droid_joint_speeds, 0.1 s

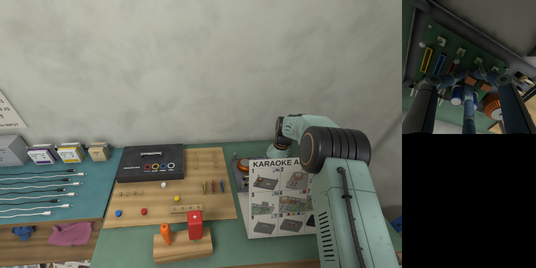R joints 11 60 60 1 55 -105, 626 -132 44, -2 -1 -100, -5 100 0, 22, tips 0 -19 146, 18 9 146, -16 9 146. Torso joints 301. Base. Camera 55 208 762, 75 -1 -66, -2 -100 0

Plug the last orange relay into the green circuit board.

[0.01, -0.15, 0.05, 0.00, 0.10, 0.00, 0.83, 0.000, 0.000, 0.000, 0.002, 0.014, -0.003, 0.000, 0.000, 0.000, 0.000, 0.000, 0.000, 0.00]
